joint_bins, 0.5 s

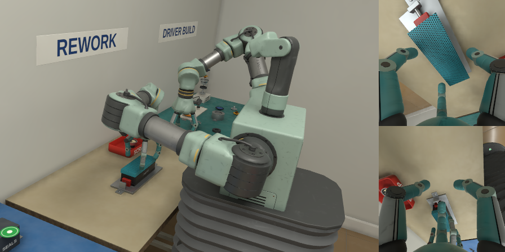R joints -27 131 14 125 -85 65 79, 373 -350 133, 0 0 -100, -59 81 0, 51, tips 0 -33 147, 29 16 147, -29 17 147. L joints 96 -8 -97 82 -116 99 54, 442 -145 82, 4 -1 -100, 100 -9 4, 98, tips 0 57 146, 49 -28 146, -49 -29 146. Torso joints 291. Base. Camera -19 985 689, 24 -90 -35, -94 -31 14

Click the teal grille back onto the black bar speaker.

128 128 128 128 128 128 128 91 128 128 128 128 128 128 128 128 128 126 123 125 103 134 129 109 177 128 128 128 128 128 128 128 128 128 128 128 128 128
